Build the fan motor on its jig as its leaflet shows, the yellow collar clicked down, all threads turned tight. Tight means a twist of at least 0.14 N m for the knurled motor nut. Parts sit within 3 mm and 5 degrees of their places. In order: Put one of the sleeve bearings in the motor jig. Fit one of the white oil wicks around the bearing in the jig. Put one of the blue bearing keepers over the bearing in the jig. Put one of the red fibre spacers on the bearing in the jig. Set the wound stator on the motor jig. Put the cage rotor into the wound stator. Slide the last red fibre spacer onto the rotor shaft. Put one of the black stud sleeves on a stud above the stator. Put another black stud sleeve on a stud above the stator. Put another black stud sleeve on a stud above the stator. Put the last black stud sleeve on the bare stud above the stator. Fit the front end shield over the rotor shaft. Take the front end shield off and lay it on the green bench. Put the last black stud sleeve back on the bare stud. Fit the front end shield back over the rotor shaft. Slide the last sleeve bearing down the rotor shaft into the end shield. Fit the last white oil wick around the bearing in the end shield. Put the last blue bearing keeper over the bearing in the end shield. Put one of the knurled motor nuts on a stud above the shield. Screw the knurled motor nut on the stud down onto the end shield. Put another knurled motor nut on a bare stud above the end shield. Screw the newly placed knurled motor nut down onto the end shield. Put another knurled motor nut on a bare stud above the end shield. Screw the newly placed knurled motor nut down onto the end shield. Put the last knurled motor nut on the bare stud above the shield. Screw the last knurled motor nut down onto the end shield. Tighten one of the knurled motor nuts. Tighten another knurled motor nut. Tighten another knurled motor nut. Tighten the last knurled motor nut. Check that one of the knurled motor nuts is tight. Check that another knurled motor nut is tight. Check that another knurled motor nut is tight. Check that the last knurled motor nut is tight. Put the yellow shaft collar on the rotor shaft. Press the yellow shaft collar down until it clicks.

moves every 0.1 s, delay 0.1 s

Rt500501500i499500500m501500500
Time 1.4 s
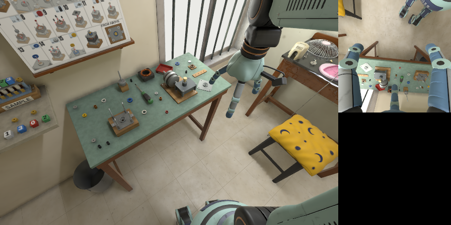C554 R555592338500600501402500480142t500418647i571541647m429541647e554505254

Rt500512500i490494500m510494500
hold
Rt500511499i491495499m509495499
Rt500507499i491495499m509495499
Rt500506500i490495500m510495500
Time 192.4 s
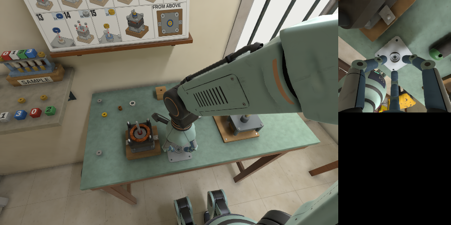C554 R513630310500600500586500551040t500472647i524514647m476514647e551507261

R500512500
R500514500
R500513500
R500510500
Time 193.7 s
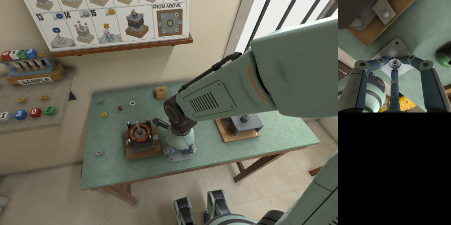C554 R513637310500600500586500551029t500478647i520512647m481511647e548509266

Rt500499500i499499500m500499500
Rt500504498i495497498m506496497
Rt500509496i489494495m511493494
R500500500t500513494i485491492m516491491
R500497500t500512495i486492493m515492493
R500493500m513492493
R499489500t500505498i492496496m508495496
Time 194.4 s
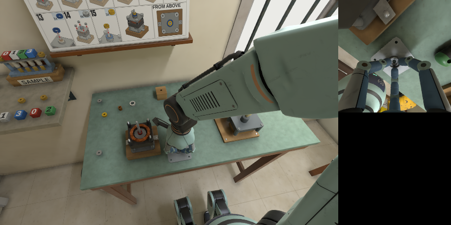C554 R513636310500600500586500551018t500483645i516509644m486508645e549508265

R499484501t500506497i491495495m509494495
R500488500t500507497i490495495m510494495
hold
hold
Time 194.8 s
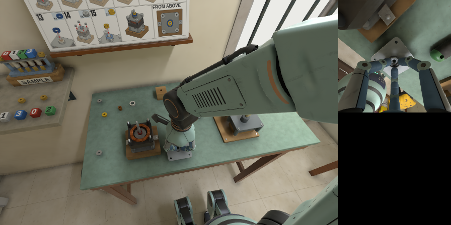C554 R513631310500600500586500551018t500483645i516508644m486508645e551507262

hold
R499488501
R496474502
R489459503
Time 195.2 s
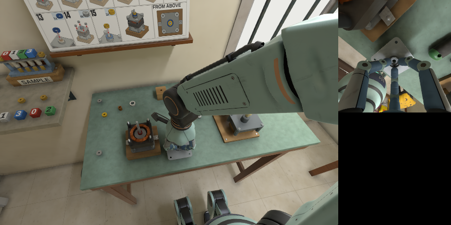C554 R512626311500600500586500551018t500483645i516508644m486508645e553507259

R482449504
R475444506500501500500
R470444507
R463448508
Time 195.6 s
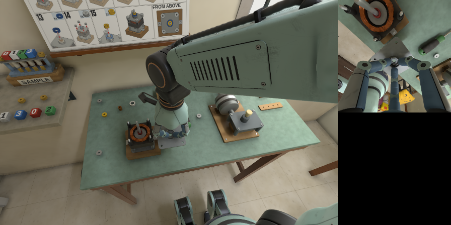C554 R502603313500600500586500551018t500483645i516508644m486508645e556506254

R457455508
R454470508500499500500
R456487508
R469503505
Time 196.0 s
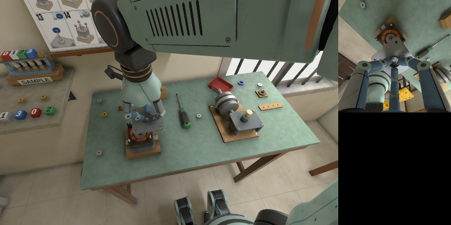C554 R484589316501600500586499552018t500483645i516508644m486508645e549508261

R483511503
R494508501
R498503500
hold
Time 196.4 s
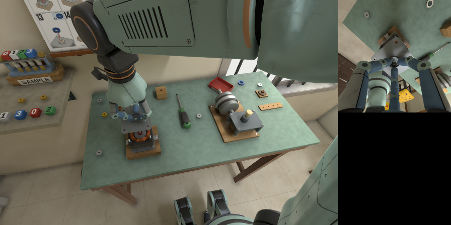C554 R479592317500600500586500551018t500483645i516508644m486508645e545509264

hold
R501503501499499502500
R502507501498498503500
R502507500
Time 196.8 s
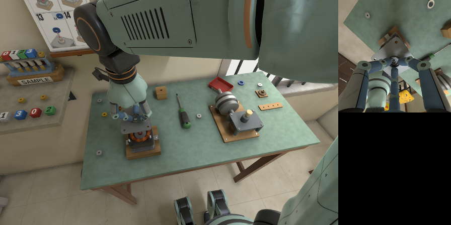C554 R480594317498600499585502553018t500483645i516508644m486508645e546509264

R500505500
R500504500
R500506500
R500510500
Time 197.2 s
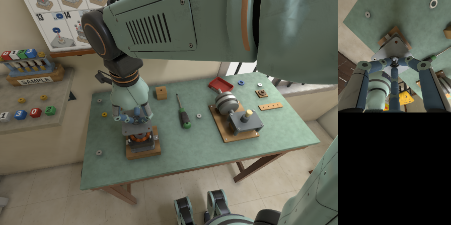C554 R480596317498600498585503553018t500483645i516508644m486508645e545509264

R500516500
R500518500
R500517500
R500513500
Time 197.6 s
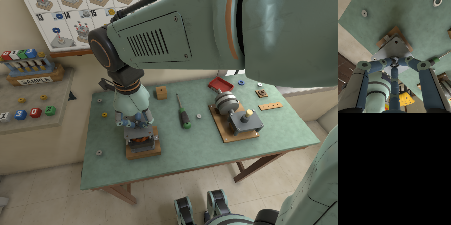C554 R480603317498600498585503553018t500483645i516508644m486508645e544509266

R500508500
R500505500
R501504500
R501506500
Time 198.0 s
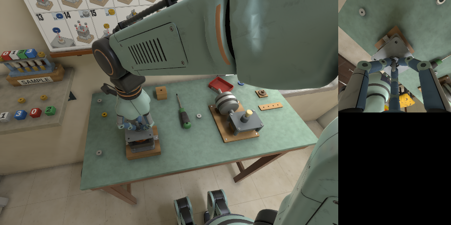C554 R480606317498600498585503553018t500483645i515508644m486508645e543510267

R500508500
R500507500
R500505500
hold
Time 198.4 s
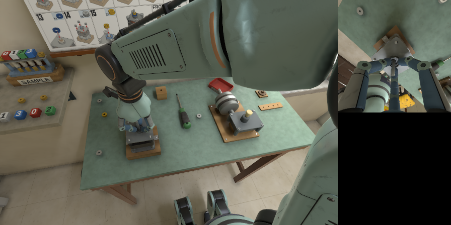C554 R480609317498600498585503553018t500483645i515508644m486508645e542510268

R500501500
Rt500503498i494497497m506497497
Rt500496500i502502500m497502500
Rt500491502i507505502m491506502
Rt500490502i508506502m490507502
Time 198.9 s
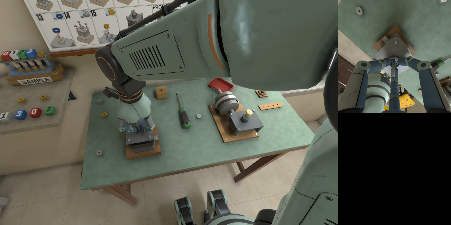C554 R480609317498600498585503553023t500480645i517509645m484509645e542510268

Rt500492502i507504502m492505502
hold
Rt500499500
Rt500501500
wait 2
R499502499t500497500i503502500m498501500
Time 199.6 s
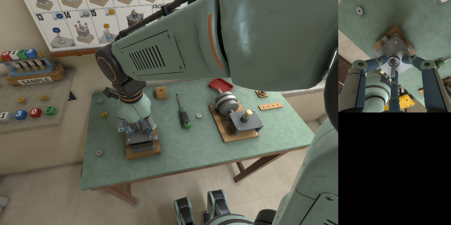C554 R480610317498600498585503553038t500473647i523513646m476514647e542510268

R497504498
Rm498501500
R499502500
R500502503
